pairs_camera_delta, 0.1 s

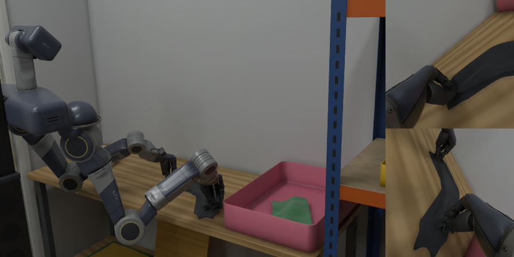R 61 257 1623, 20 91 36, 1 -37 93, 0, tips 14 44 124, 22 48 125, 5 51 126, -13 47 121, -28 49 109. L -85 198 1854, 19 92 35, -65 39 -65, 0, tips 16 -41 124, 22 -53 126, 7 -49 125, -13 -47 121, -28 -49 109. Base. Camera 1522, -5 -96 -28

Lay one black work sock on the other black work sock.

R: position x=+0 y=+1 z=-1 grip=+1 thumb thumb_x=+5 thumb_y=+33 thumb_z=-18 index index_x=-4 index_y=-18 index_z=-10 middle middle_x=-1 middle_y=-10 middle_z=-6 ring ring_x=+0 ring_y=+2 ring_z=+1 little little_x=+0 little_y=+2 little_z=+0 | L: position x=+0 y=+0 z=+0 thumb thumb_x=+4 thumb_y=-33 thumb_z=-18 index index_x=-3 index_y=+22 index_z=-11 middle middle_x=-2 middle_y=+7 middle_z=-4 ring ring_x=+0 ring_y=-2 ring_z=+0 little little_x=+0 little_y=-1 little_z=+0
